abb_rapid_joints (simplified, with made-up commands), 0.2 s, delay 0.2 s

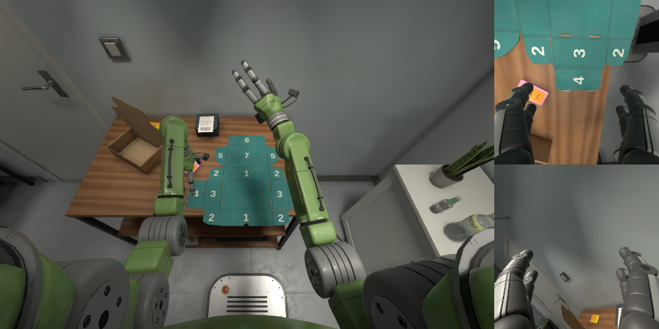R joints -11 -27 77 55 101 -17 46, 674 -20 1264, 87 42 27, 48 -55 -69, 126, tips 18 -74 147, 18 73 147, -18 73 147, -18 -73 147. L joints 4 3 41 65 60 -148 56, 515 226 933, -7 0 -100, -100 1 7, 126, tips 18 74 147, 18 -74 147, -18 -74 147, -18 74 147. Torso joints 800. Base. Head 0 56. Camera 105 1 1634, 56 0 -83, 0 -100 0
T_ROB_R: MoveAbsJ [-10.9,-26.7,76.7,54.6,101.1,-16.5,46.4], v10, fine, tool0;
T_ROB_R: g_MoveTo 126.1;
T_ROB_R: Set_thumb [18.4,-74.0,146.7];
T_ROB_R: Set_index [18.4,73.1,146.7];
T_ROB_R: Set_middle [-18.4,73.1,146.7];
T_ROB_R: Set_ring [-18.4,-73.3,146.7];
T_ROB_L: MoveAbsJ [3.5,2.9,40.6,65.2,59.8,-148.0,56.0], v10, fine, tool0;
T_ROB_L: g_MoveTo 126.1;
T_ROB_L: Set_thumb [18.4,74.0,146.6];
T_ROB_L: Set_index [18.4,-74.1,146.5];
T_ROB_L: Set_middle [-18.4,-74.1,146.5];
T_ROB_L: Set_ring [-18.4,74.1,146.5];
Set_torso [799.9];
Set_base [0.0,0.0,0.0];
Set_head [0.1,56.1];

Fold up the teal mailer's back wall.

T_ROB_R: MoveAbsJ [-5.6,-25.8,82.0,44.7,83.5,-57.0,49.0], v400, fine, tool0;
T_ROB_R: Set_thumb [18.4,-73.9,146.8];
T_ROB_R: Set_index [18.4,73.6,146.3];
T_ROB_R: Set_middle [-18.4,73.6,146.3];
T_ROB_R: Set_ring [-18.4,-73.7,146.3];
T_ROB_L: MoveAbsJ [3.6,2.9,40.6,65.2,59.7,-147.9,55.9], v10, fine, tool0;
Set_base [0.1,0.1,0.0];
Set_head [0.2,56.1];
